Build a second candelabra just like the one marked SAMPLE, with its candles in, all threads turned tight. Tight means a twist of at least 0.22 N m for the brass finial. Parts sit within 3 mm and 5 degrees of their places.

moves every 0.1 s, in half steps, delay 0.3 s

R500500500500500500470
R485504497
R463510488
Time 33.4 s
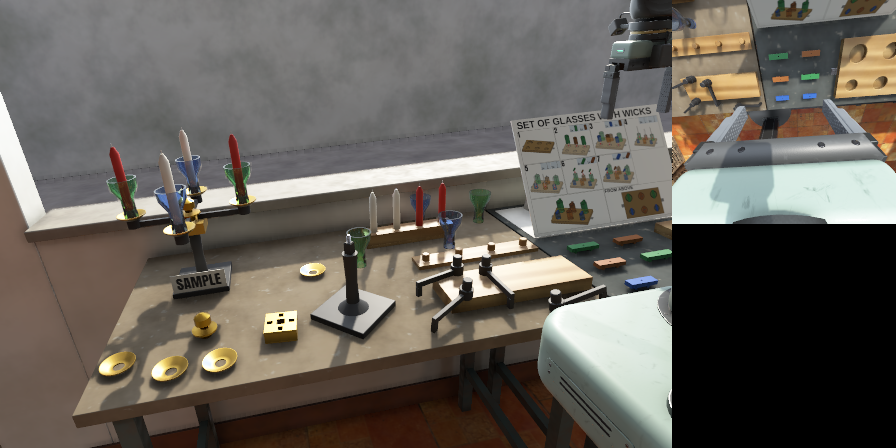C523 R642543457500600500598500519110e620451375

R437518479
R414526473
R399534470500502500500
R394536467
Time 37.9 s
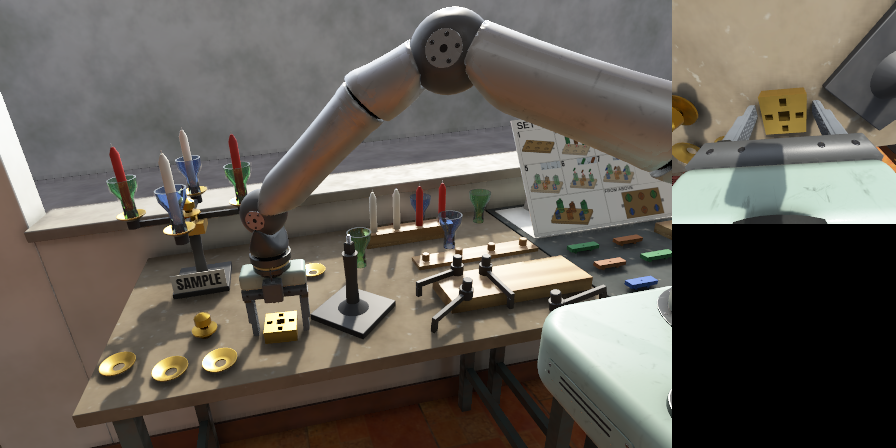C523 R469621411500600500600500508080e538506392

hold
R500500500500500500460
R500500500500500500460
R500500500500500500490
R502482502500502500490
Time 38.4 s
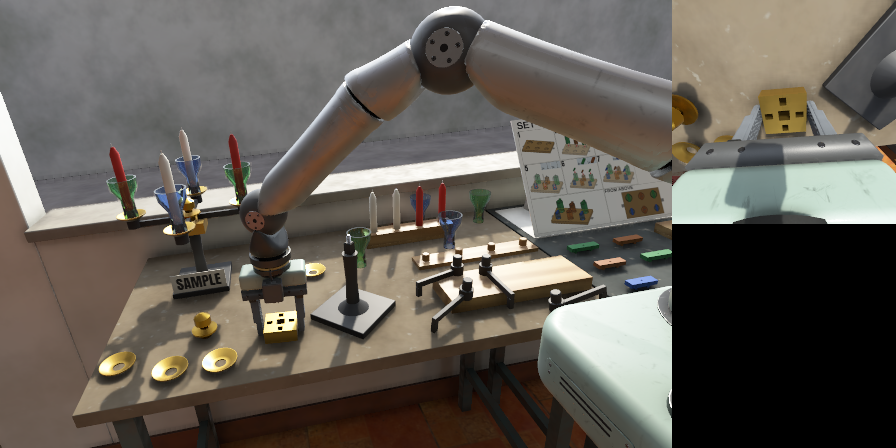C523 R469620411500600500600500508057e538506392

R504456501500504500490
R513428506502510500500
R526410509504520499500e537432491
R537400512504530499500
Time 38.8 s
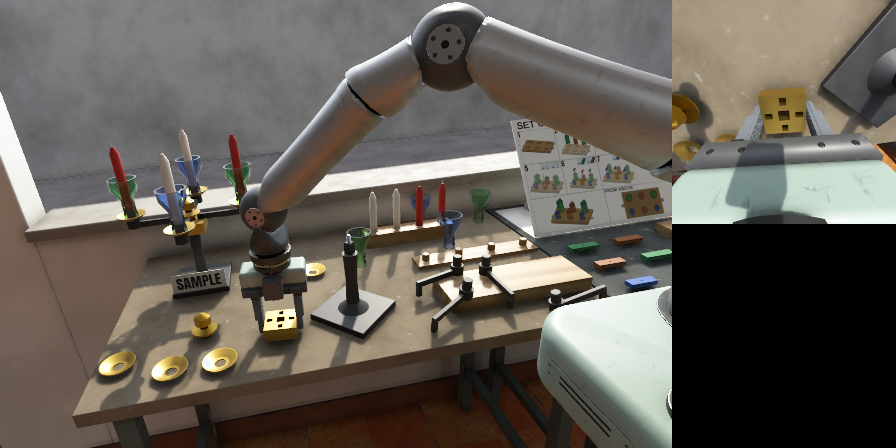C523 R469618411500600500600500507057e538505392

R539398515502536500500
R539398515500540498500
R541398515499542496500
R550408515500542498500
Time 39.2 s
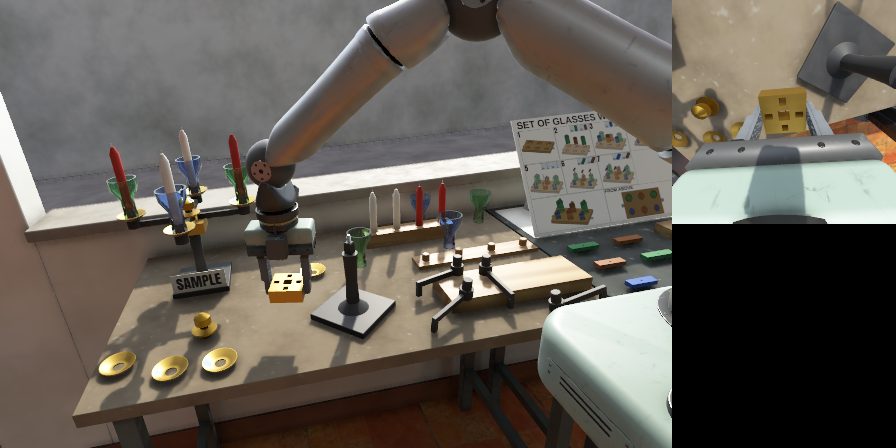C523 R476598413500600503599500490057e546491389

R561420519498540500500
R574448527498534500500
R583480531498528502500
R567510524498520502500
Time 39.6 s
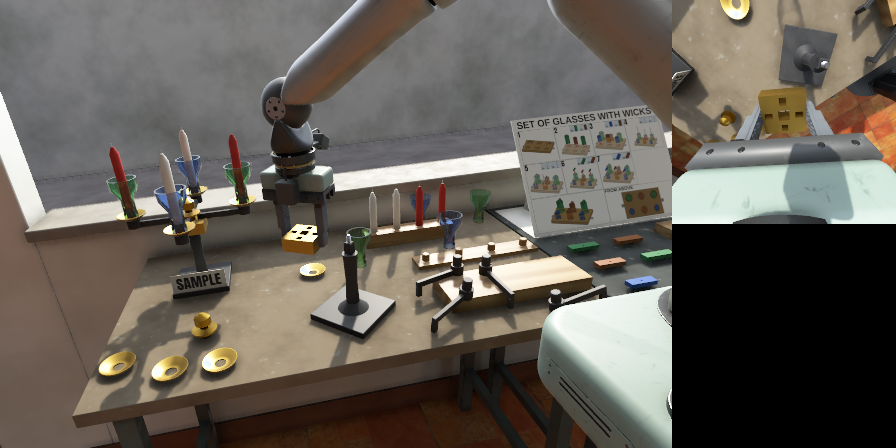C523 R486577416502600502591499459057e557477385

R541528515498510502500
R518528507
R507512503
hold
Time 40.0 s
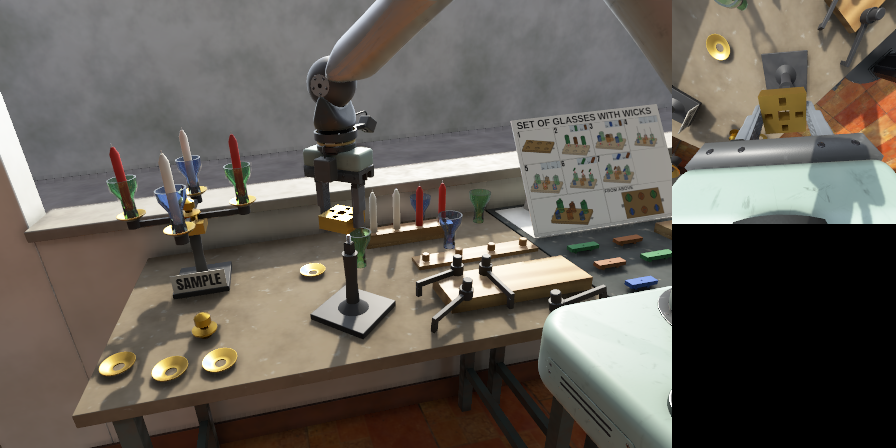C523 R501575422500600500582500443057e568468384

hold
R500500500
R500504500
R500510502
R500510502500502500500
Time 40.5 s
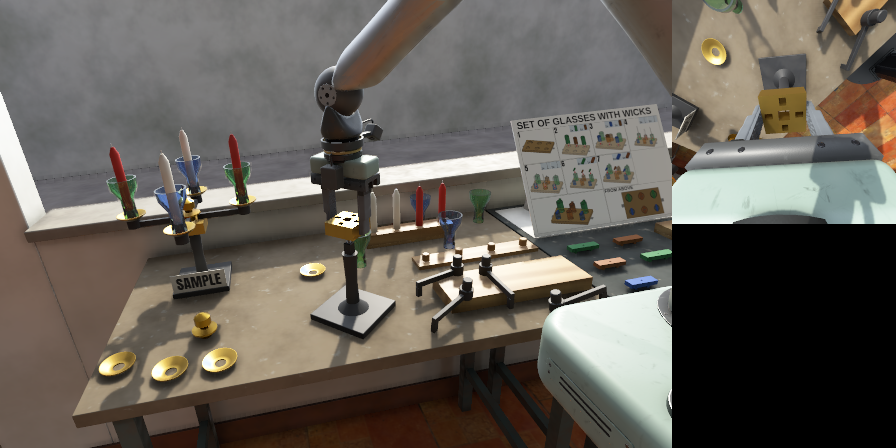C523 R503577423500600500582500442057e568468385

R500510500
R500510500500500500500
R500510500
R500510500
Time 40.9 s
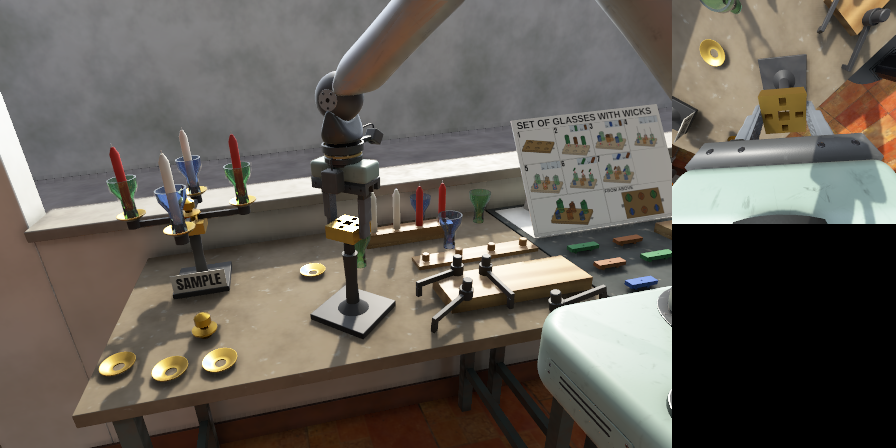C523 R503579423500600500581500442057e567469385

R500510500
R500510500
R500510500
R500512500
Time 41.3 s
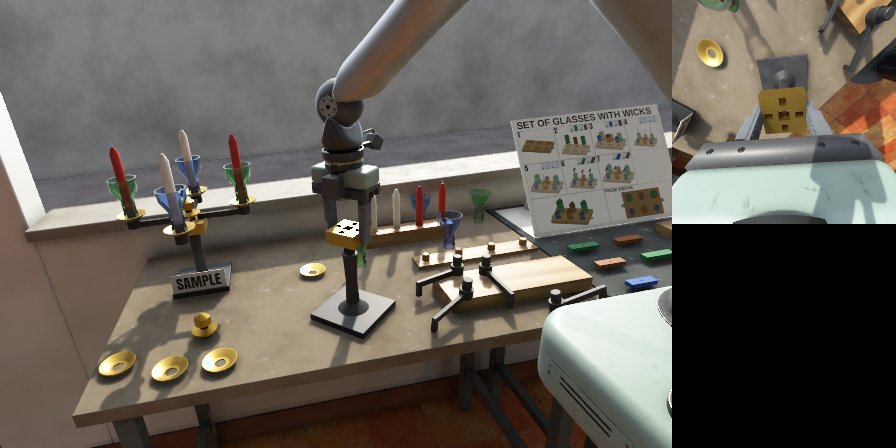C523 R503582423500600500581500442057e566470386

R500512502
R500508500
R500510502
R500512502
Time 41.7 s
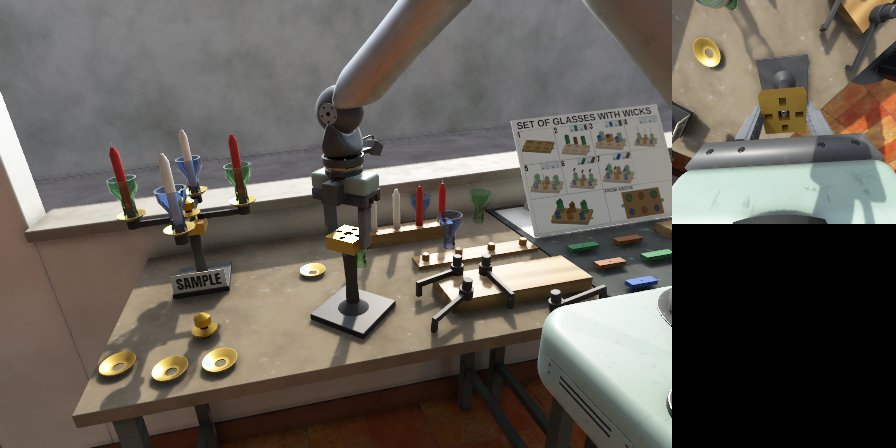C523 R503585423500600500581500442057e565471387

R500510502
R500510502
R500510502
hold
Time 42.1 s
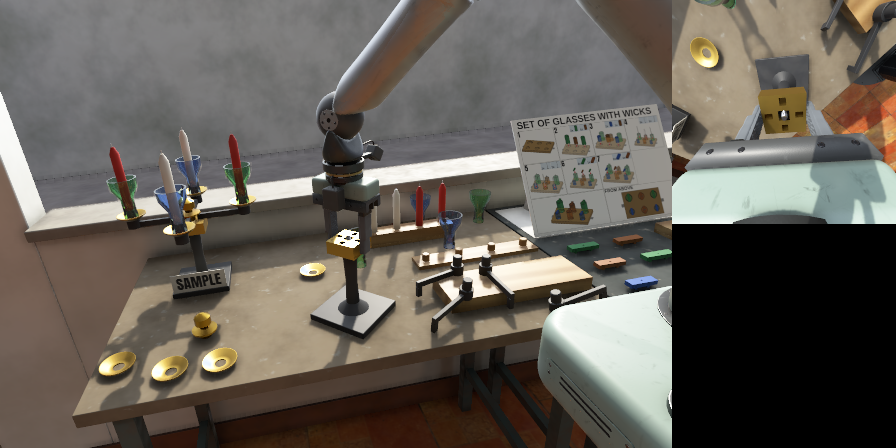C523 R503587423500600500581500442057e564472387

hold
R500500500
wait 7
R500500500500500500521
hold
hold
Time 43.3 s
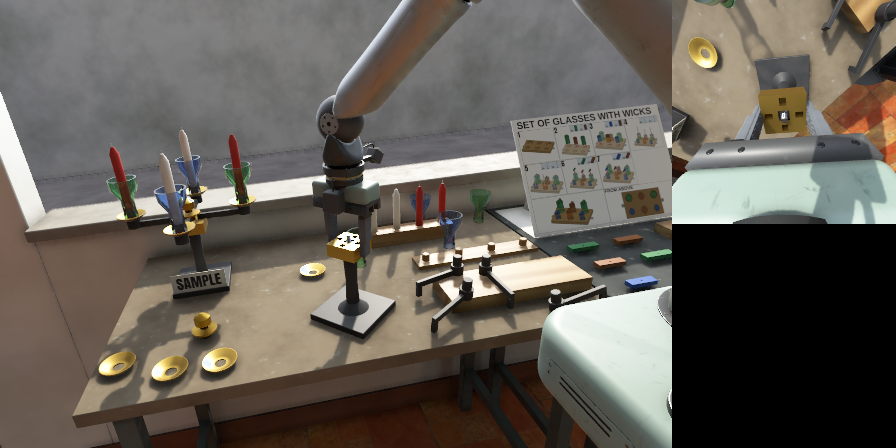C523 R503588423500600500581500442057e564472388

hold
R500498500
R500474500
R502448502
R509432502500502500500
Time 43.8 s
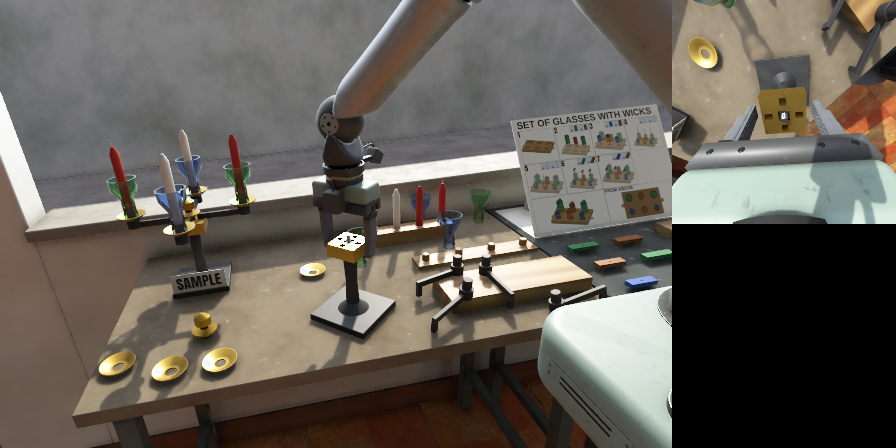C523 R503588423500600500581500442078e564472388

R516432507500504500500
R533464512502510500500
R550506519502516500500
R566542525504522499500
